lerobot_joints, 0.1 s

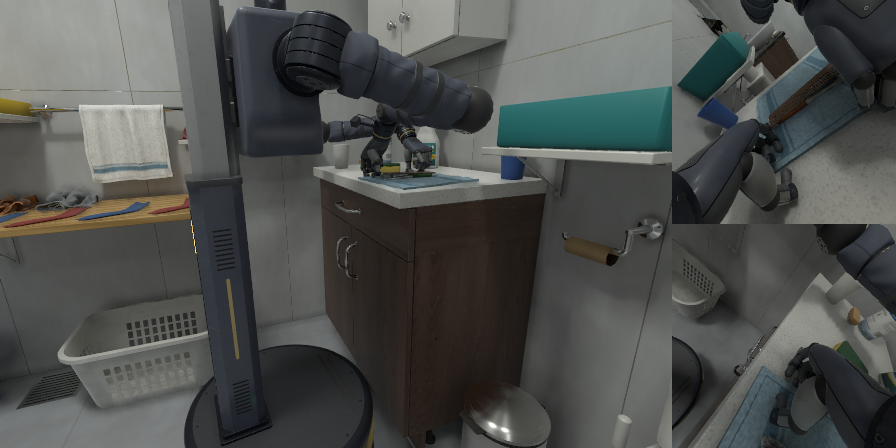R joints 72 11 -85 104 71 -65 5, 381 126 858, 0 -12 -99, 4 99 -12, 14, tips 17 26 106, 17 67 107, 6 43 74, -10 40 66, -21 39 59. L joints 60 37 -59 81 101 -73 -60, 554 119 858, 0 -11 -99, 5 99 -11, 14, tips 17 -27 106, 17 -68 108, 7 -43 74, -10 -40 66, -21 -39 60. Torso joints 639. Base. Camera -173 -810 1000, 40 88 -26, 91 -42 -3
{"right_j1.pos": 72.4, "right_j2.pos": 10.5, "right_j3.pos": -85.5, "right_j4.pos": 104.0, "right_j5.pos": 70.7, "right_j6.pos": -65.0, "right_j7.pos": 4.8, "right_grip.pos": 15, "right_thumb_x.pos": 17.2, "right_thumb_y.pos": 26.1, "right_thumb_z.pos": 106.3, "right_index_x.pos": 17.2, "right_index_y.pos": 67.3, "right_index_z.pos": 107.4, "right_middle_x.pos": 6.2, "right_middle_y.pos": 43.5, "right_middle_z.pos": 74.0, "right_ring_x.pos": -9.6, "right_ring_y.pos": 40.3, "right_ring_z.pos": 65.8, "right_little_x.pos": -21.3, "right_little_y.pos": 39.4, "right_little_z.pos": 59.4, "left_j1.pos": 59.9, "left_j2.pos": 36.9, "left_j3.pos": -58.9, "left_j4.pos": 80.7, "left_j5.pos": 101.4, "left_j6.pos": -73.3, "left_j7.pos": -60.5, "left_grip.pos": 14, "left_thumb_x.pos": 17.1, "left_thumb_y.pos": -26.6, "left_thumb_z.pos": 106.0, "left_index_x.pos": 17.4, "left_index_y.pos": -67.5, "left_index_z.pos": 107.5, "left_middle_x.pos": 6.5, "left_middle_y.pos": -43.3, "left_middle_z.pos": 73.9, "left_ring_x.pos": -10.0, "left_ring_y.pos": -40.5, "left_ring_z.pos": 66.0, "left_little_x.pos": -21.2, "left_little_y.pos": -39.3, "left_little_z.pos": 59.7, "t1.pos": 638.8, "forward.pos": 0.0, "left.pos": 0.0, "turn_left.pos": 0.0}

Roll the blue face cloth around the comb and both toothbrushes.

{"right_j1.pos": 72.1, "right_j2.pos": 10.9, "right_j3.pos": -85.4, "right_j4.pos": 104.1, "right_j5.pos": 70.7, "right_j6.pos": -64.5, "right_j7.pos": 4.5, "right_grip.pos": 15, "right_thumb_x.pos": 17.2, "right_thumb_y.pos": 26.0, "right_thumb_z.pos": 106.3, "right_index_x.pos": 17.2, "right_index_y.pos": 68.2, "right_index_z.pos": 107.4, "right_middle_x.pos": 6.2, "right_middle_y.pos": 43.6, "right_middle_z.pos": 74.2, "right_ring_x.pos": -9.6, "right_ring_y.pos": 40.3, "right_ring_z.pos": 66.0, "right_little_x.pos": -21.0, "right_little_y.pos": 39.8, "right_little_z.pos": 59.8, "left_j1.pos": 60.1, "left_j2.pos": 36.7, "left_j3.pos": -59.2, "left_j4.pos": 80.6, "left_j5.pos": 101.1, "left_j6.pos": -73.5, "left_j7.pos": -60.2, "left_grip.pos": 15, "left_thumb_x.pos": 17.2, "left_thumb_y.pos": -26.6, "left_thumb_z.pos": 106.2, "left_index_x.pos": 16.7, "left_index_y.pos": -67.6, "left_index_z.pos": 107.4, "left_middle_x.pos": 6.5, "left_middle_y.pos": -43.3, "left_middle_z.pos": 74.0, "left_ring_x.pos": -10.0, "left_ring_y.pos": -40.5, "left_ring_z.pos": 65.4, "left_little_x.pos": -21.0, "left_little_y.pos": -39.3, "left_little_z.pos": 59.8, "t1.pos": 638.7, "forward.pos": 0.1, "left.pos": 0.0, "turn_left.pos": 0.0}
